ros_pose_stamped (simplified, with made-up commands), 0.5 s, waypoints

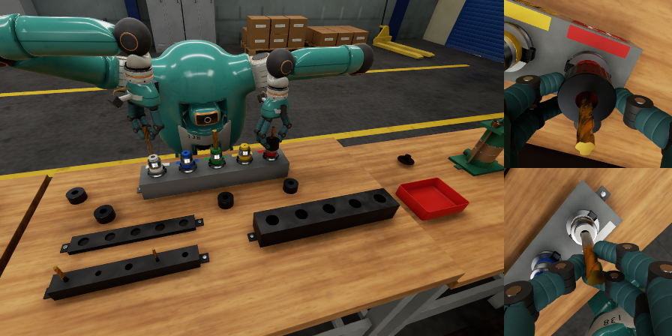R 348 -165 194, -3 -8 -100, -70 -71 8, 0, tips 0 -8 145, 12 13 147, -12 2 144. L 351 190 124, 1 0 -100, -28 96 -1, 37, tips 0 28 144, 12 -27 146, -12 -26 146. Base. Camera 969 -61 549, -74 22 -63, 26 96 3
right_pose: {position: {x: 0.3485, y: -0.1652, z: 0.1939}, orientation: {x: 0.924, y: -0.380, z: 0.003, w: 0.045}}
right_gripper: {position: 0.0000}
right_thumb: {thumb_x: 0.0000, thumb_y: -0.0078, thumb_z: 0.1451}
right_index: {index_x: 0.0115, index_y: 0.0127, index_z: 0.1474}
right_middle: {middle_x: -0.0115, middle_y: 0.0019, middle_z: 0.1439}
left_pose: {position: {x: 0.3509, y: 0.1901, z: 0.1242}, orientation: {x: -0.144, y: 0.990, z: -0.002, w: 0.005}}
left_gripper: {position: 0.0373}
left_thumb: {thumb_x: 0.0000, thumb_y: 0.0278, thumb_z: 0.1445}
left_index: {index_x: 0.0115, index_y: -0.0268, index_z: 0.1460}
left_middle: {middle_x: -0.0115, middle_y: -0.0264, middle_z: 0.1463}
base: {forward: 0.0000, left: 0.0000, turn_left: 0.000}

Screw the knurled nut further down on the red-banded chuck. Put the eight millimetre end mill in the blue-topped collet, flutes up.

right_pose: {position: {x: 0.3485, y: -0.1654, z: 0.1870}, orientation: {x: 0.924, y: -0.380, z: 0.004, w: 0.044}}
right_thumb: {thumb_x: 0.0000, thumb_y: 0.0014, thumb_z: 0.1410}
right_index: {index_x: 0.0115, index_y: -0.0031, index_z: 0.1406}
right_middle: {middle_x: -0.0115, middle_y: -0.0002, middle_z: 0.1431}
left_pose: {position: {x: 0.3509, y: 0.1902, z: 0.1244}, orientation: {x: -0.144, y: 0.990, z: -0.003, w: 0.006}}
left_gripper: {position: 0.0224}
left_thumb: {thumb_x: 0.0000, thumb_y: -0.0003, thumb_z: 0.1332}
left_index: {index_x: 0.0115, index_y: -0.0050, index_z: 0.1387}
left_middle: {middle_x: -0.0115, middle_y: -0.0025, middle_z: 0.1383}
base: {forward: -0.0001, left: 0.0001, turn_left: 0.000}
